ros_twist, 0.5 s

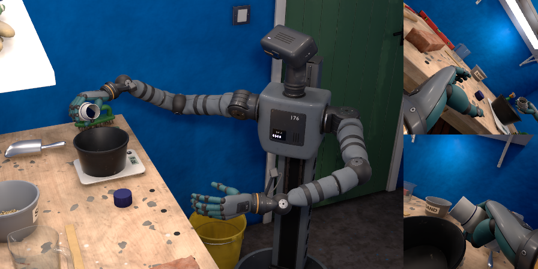R 415 -638 1044, 71 -6 -70, 60 -48 64, 19, tips 17 27 121, 21 66 122, 5 54 123, -12 59 121, -27 71 109. L 552 -125 975, -19 -98 2, -98 19 -10, 88, tips 15 5 124, 21 -99 125, 4 -99 126, -13 -98 122, -27 -96 106. Camera 1789 399 1868, -81 -35 -47, -39 92 0

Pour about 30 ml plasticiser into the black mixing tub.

right_twist: {linear: {x: 0.000, y: 0.000, z: 0.001}, angular: {x: -0.06, y: 0.03, z: 0.00}}
right_gripper: {position: 0.003}
right_thumb: {thumb_x: 0.000, thumb_y: 0.000, thumb_z: 0.000}
right_index: {index_x: 0.000, index_y: 0.000, index_z: 0.000}
right_middle: {middle_x: 0.000, middle_y: 0.000, middle_z: 0.000}
right_ring: {ring_x: 0.000, ring_y: 0.000, ring_z: 0.000}
right_little: {little_x: 0.000, little_y: 0.000, little_z: 0.000}
left_twist: {linear: {x: 0.000, y: 0.000, z: 0.000}, angular: {x: 0.00, y: 0.00, z: 0.00}}
left_gripper: {position: 0.088}
left_thumb: {thumb_x: 0.000, thumb_y: 0.000, thumb_z: 0.000}
left_index: {index_x: 0.000, index_y: 0.000, index_z: 0.000}
left_middle: {middle_x: 0.000, middle_y: 0.000, middle_z: 0.000}
left_ring: {ring_x: 0.000, ring_y: 0.000, ring_z: 0.000}
left_little: {little_x: 0.000, little_y: 0.000, little_z: 0.000}
